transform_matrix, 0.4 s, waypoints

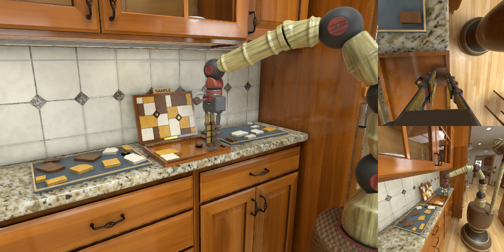R 581 35 59, 0 0 -100, -94 33 0, 26. Base. Camera 39 847 351, 62 -75 -23, -77 -63 -2
matrix: -0.332 -0.943 0.005 0.581 -0.943 0.332 0.001 0.035 -0.003 -0.004 -1.000 0.059; gripper: 0.026
base: 0.000 0.000 0.000

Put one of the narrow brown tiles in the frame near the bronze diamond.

matrix: -0.331 -0.943 0.005 0.580 -0.943 0.331 0.001 0.033 -0.002 -0.004 -1.000 0.059; gripper: 0.021
